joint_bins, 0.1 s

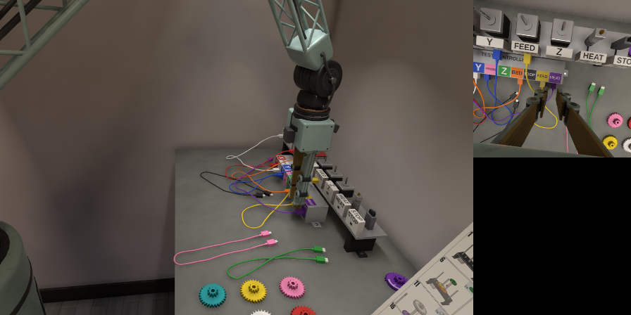R joints 26 41 105 -1 32 20, 719 -339 89, 2 -2 -100, -72 -70 0, 24. Torso joints 166. Base. Camera -18 -588 573, 75 48 -45, 56 -82 8

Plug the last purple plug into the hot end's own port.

123 129 122 128 135 128 38 128 128 128 128
